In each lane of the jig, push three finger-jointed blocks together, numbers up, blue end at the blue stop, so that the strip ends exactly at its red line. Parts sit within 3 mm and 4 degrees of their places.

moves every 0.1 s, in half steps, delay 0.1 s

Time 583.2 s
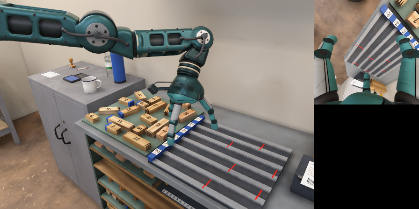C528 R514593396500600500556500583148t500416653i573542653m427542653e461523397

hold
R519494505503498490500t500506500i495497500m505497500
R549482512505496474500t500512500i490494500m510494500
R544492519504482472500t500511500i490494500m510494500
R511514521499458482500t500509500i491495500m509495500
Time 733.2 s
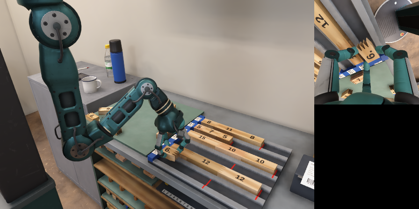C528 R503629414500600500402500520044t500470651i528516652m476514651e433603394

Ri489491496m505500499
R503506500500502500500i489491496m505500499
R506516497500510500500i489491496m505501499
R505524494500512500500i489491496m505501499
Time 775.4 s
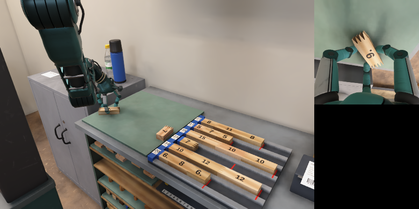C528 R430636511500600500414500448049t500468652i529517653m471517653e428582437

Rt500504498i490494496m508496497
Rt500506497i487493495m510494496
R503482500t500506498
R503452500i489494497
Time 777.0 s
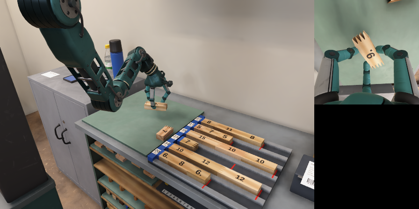C528 R497623490499600500402499478044t500470651i529517652m476514650e453584429

R603500410500520497500
R597500405499520499500
R591500399500518500500
R584500393499518499500
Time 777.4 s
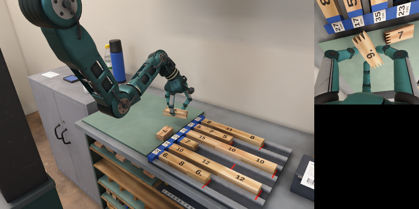C528 R518623471499600500400499492044t500470651i529517652m476514650e459586422

R575500387499520499500
R569500382499520499500
R561500380499520499500
R551502376499520499500
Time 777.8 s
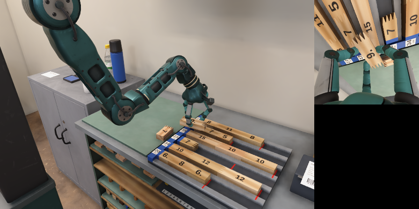C528 R532624446499600500400499506044t500470651i529517652m476514650e463587413

R543504382499518499500
R532510391500516500500
R520520416500512500500
R511528440499508499500
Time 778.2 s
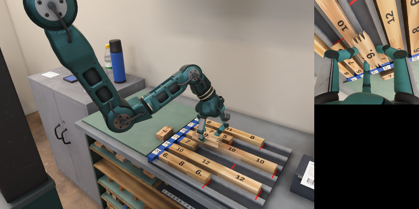C528 R539626424499600501402499518044t500470651i529517652m476514650e463588406

R504526466499506499500
R501514487
hold
hold
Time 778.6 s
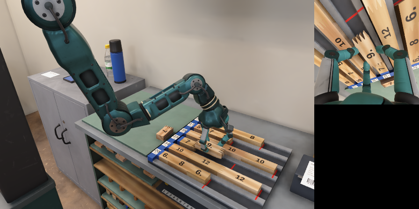C528 R540629420500600500402500520044t500470651i529517652m476514650e462589404

hold
hold
R499508499
R499518499
R499526499
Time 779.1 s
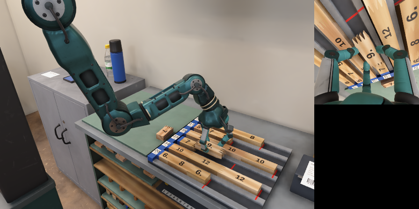C528 R540631420500600500402500520044t500470651i529517652m476514650e462589404

R500524500
R500520500
R500514500
R500508500
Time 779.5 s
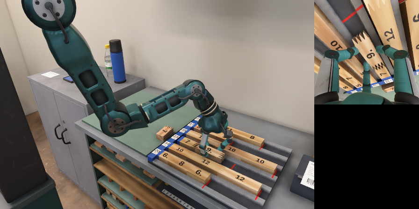C528 R540635420500600500402500520044t500470651i529517652m476514650e461589404

hold
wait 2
Rt500503500i490494497m505497499
Rt500499500i495497498m500500501
Rt500495502i500500499m495503502
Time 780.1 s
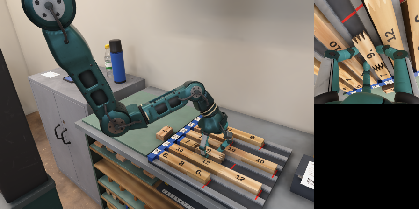C528 R540636420500600500402500520045t500470651i529517652m475514651e461589404

Rt500494501i502501500m493504501
Rt500494501m493504501
hold
R499484501t500499500i502501500m499501500
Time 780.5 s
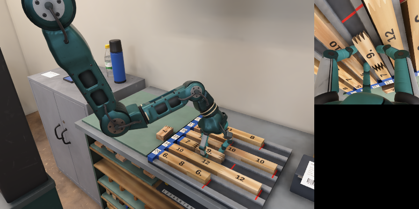C528 R540636420500600500402500520055t500464652i531518652m469518652e461589404

R496454507500502500500i502501501
R480438531500508500500i501500500
R455444567500518500500
R431464594500524500500
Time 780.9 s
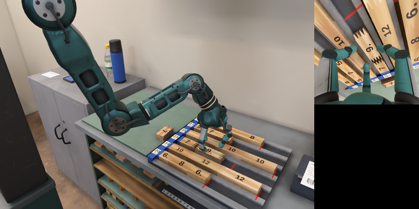C528 R537627424500600500403500524057t500463652i532519653m468518652e461589406

R414482603499528501500
R403496595499530501500
R395502586501528501500
R396508570501526501500
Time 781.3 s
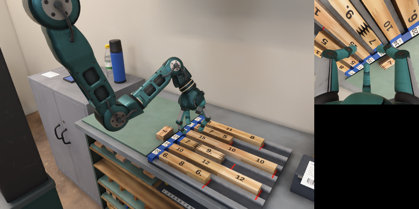C528 R519623444501600499410501543056t500463652i532518652m468518652e455589412

R402512557500524503500
R420520541500518503500
R445530525500512503500
R468530514501508501500
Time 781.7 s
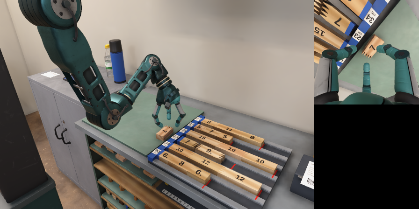C528 R501626455501600500417501556056t500463652i532518652m468518652e449590414

hold
R497504500
hold
hold
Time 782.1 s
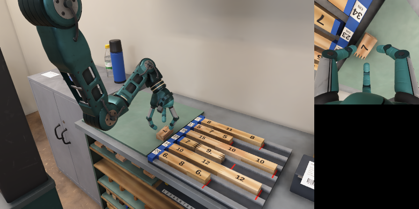C528 R498629456500600500419500558056t500463652i532518652m468518652e448590413

R500508500499498501500t500497500i502501500m498501500
R500518500
R500526500t500498500
R499526499
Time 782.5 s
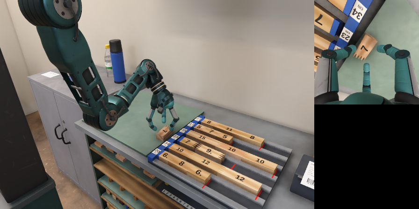C528 R498631456500600500418500558060t500461652i533519652m467519652e448590413

R499522499
R500516500
hold
hold
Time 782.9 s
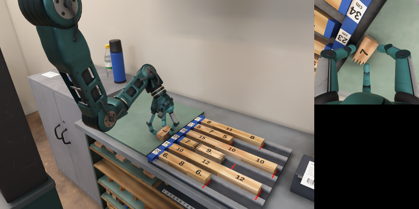C528 R498636456500600500418500557061t500461652i533519652m467519652e448591412

hold
Rt500505500i495497500m505497500
Rt500511500i491495500m510494500
Rt500503499i497498499m504498499
Rt500506499i492496498m508496498
